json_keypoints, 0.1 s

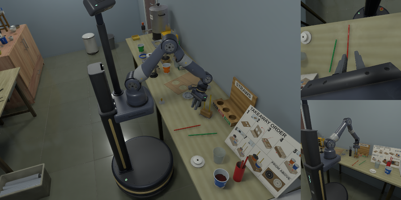R 419 -204 930, -41 -14 -90, -21 98 -5, 24. Base. Camera -84 -1216 1938, 15 76 -63, 95 -28 -11
{"arm": {"points": [468.0, -188.0, 1038.2, 423.6, -225.8, 931.0, 414.4, -182.7, 928.8]}, "base": [0.0, 0.0, 0.000]}

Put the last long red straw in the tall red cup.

{"arm": {"points": [467.3, -221.7, 1003.4, 422.9, -250.1, 893.4, 420.2, -206.1, 891.9]}, "base": [0.0, 0.1, 0.000]}
